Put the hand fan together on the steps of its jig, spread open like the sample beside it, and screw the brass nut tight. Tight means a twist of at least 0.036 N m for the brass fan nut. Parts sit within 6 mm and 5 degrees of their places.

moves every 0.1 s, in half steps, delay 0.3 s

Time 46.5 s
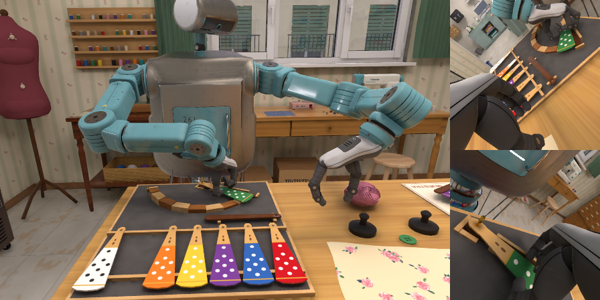C518 R499591435505600500559497581017t517523606i517571608m506538569e417543430 L557569383500600499600500504041t515481624i521425625m504425625e589528450

Rt498495500i499506499m500502503
Rt499496500m501503504
Rt500497500m501503503
Rm500503503
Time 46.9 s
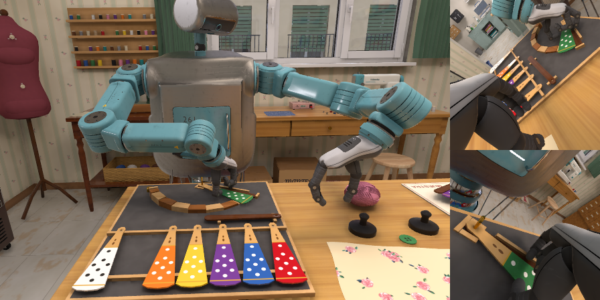C518 R499591435505600500559497581022t516520606i516575608m506539570e417543430 L557569383500600499600500504041t515481624i521425625m504425625e589528450

hold
R500494500
R500484500
R500468500
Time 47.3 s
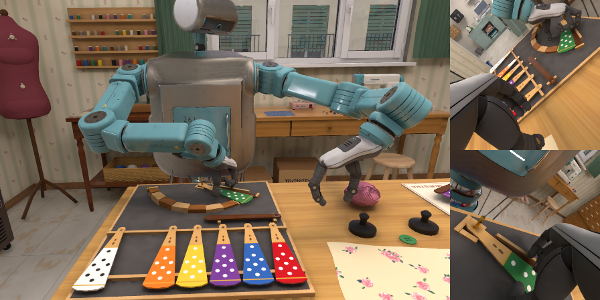C518 R499591435505600500559497581028t516517607i516577607m506542573e417543430 L557569383500600499600500504041t515481624i521425625m504425625e589528450

R500450500e498470490
R500448500e498468490
R500460502e498478492
R500476502
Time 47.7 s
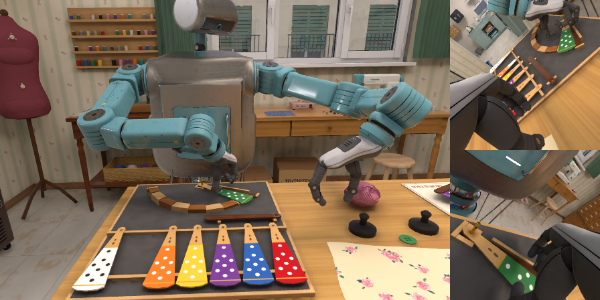C518 R499585434505600500559497581028t516517607i516577607m506543574e416539429 L557569383500600499600500504041t515481624i521425625m504425625e589527450

L500500500
hold
hold
hold
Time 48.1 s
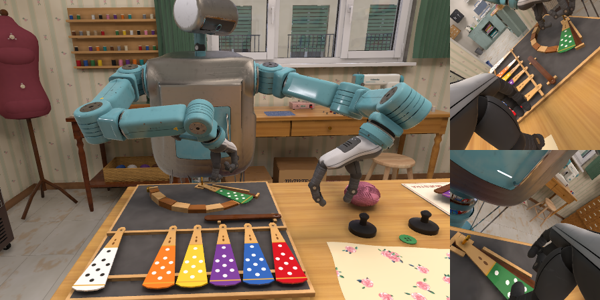C518 R499579435505600500559497581028t516517607i516577607m506543574e416536428 L557569383500600499600500504041t515481624i521425625m504425625e589528450

R500494500
R500488500
R500490500
hold
hold
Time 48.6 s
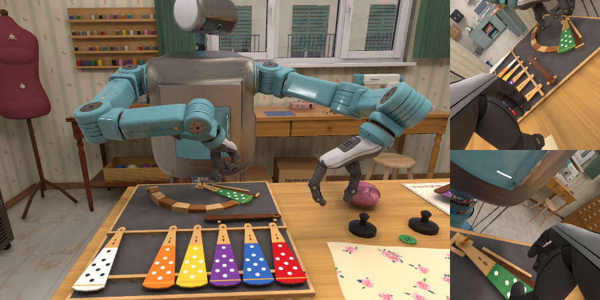C518 R499578435505600500559497581028t516517607i516577607m506543574e416535428 L557569383500600499600500504041t515481624i521425625m504425625e589528450

Ri500500501
Rt501498504i500503506m500500504
Rt503491512i500512514m499503520
Rt499482517i502522516m498524542
Rt498476512i504523509m498555544
Rt498481505i505514503m499553529
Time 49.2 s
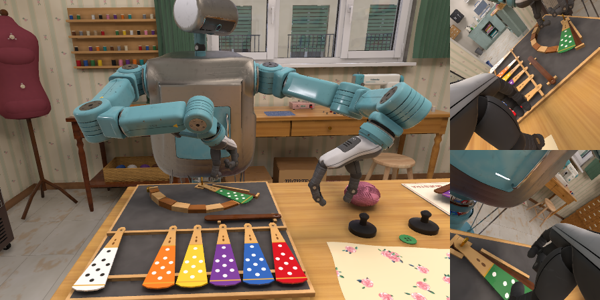C518 R499577435505600500559497581031t517516609i516580611m506543577e416535428 L557569384500600499600500504041t515481624i521425625m504425625e589528450

Ri504503501m500536509
Rt499495499i502501500m500518500
hold
hold
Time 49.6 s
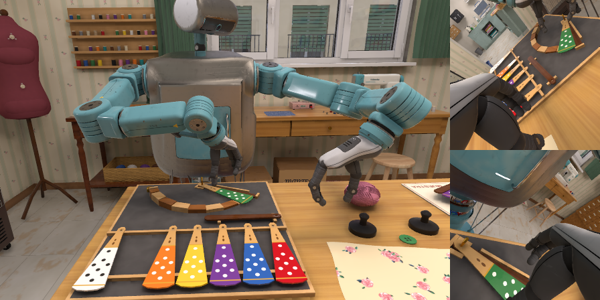C518 R499577435505600500559497581089t516493624i519605624m504588625e416535428 L557569384500600499600500504041t515481624i521425625m504425625e589528450

R496500490500504500500t500502501i500494501m500497500 L490500500
R492500476500510500500t500508501i500488501m500490500 L476500500
R489498456502520500500t500512501i500486501m500487500 L456500499
R485498438502528502500t500513501i500488500m500488500 L436500499
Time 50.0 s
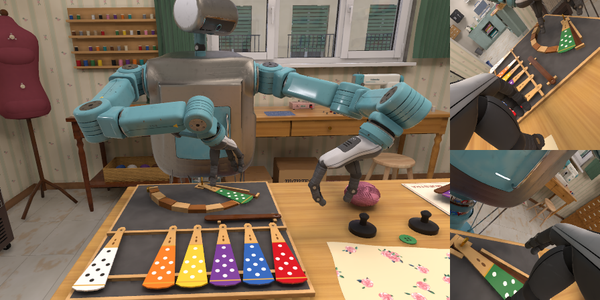C518 R499577435505600500559497581096t515488623i521605624m504606625e416535428 L557569384500600499600500504041t515481624i521425625m504425625e589528450

R481500422502534502500i500489500m500488500 L418500497
R480500416500536502500i500489500m500488500e482486498 L408500496e472500479
R478498414500538502500t500503498i500489500m500488500 L414500498
R478498414500538502500t500507499i500495500m500490500 L426498499
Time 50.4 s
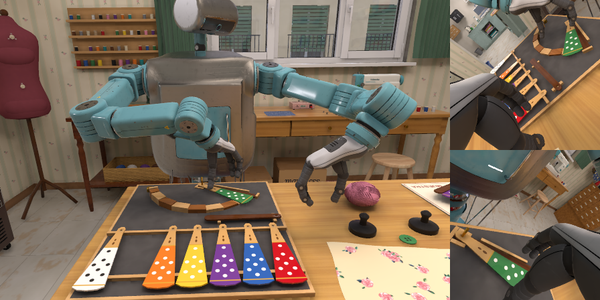C518 R496577424504600500571497570073t515501627i521589626m504591625e412535428 L546569383500600499600500504041t515481624i521425625m504425625e586529448

R480500412502538502500t500510500i500495500m500495500 L448500499
R480498412502538502500t500511500m500497500 L468500497
R480498414500538504500t500501500i500497500 L486500500
R480498414500538504500t500504499i500495499m500497499
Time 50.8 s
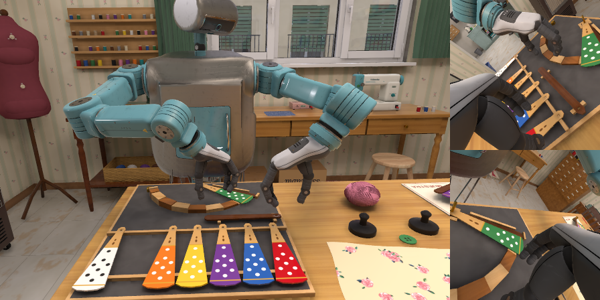C518 R492577405503600500588497547055t515508624i521578626m504577625e411532428 L529569383500600499600500504041t515481624i521425625m504425625e581529444

R479500418500536502500t500503500i500500499m500499500e514482494
R481502424500532502500t500503500i500499500
R483512434498524502500t500506500i500498500m500499500
R487522444498516502500t500501500i500501500m500501500
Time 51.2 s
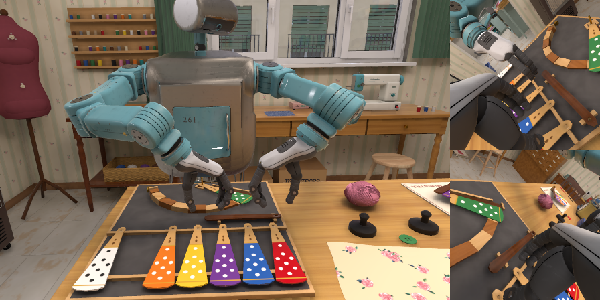C518 R488576389501600501597499524046t515514624i521574625m504575625e413531427 L526569383500600499600500504041t515481624i521425625m504425625e580530444

R491526458500510500500t500501500i500502500
R494524474
R496514488
hold
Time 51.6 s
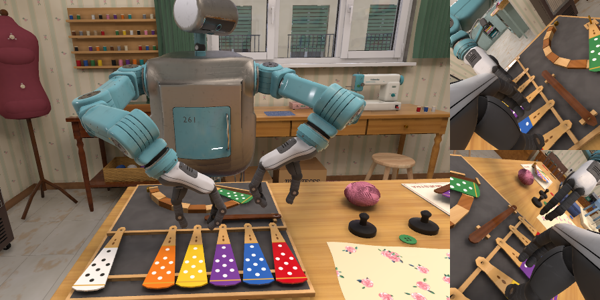C518 R484579373500600501600500505040t515519624i521573625m504575625e421529426 L526569383500600499600500504041t515481624i521425625m504425625e580530444

R500500498
hold
hold
R500506500
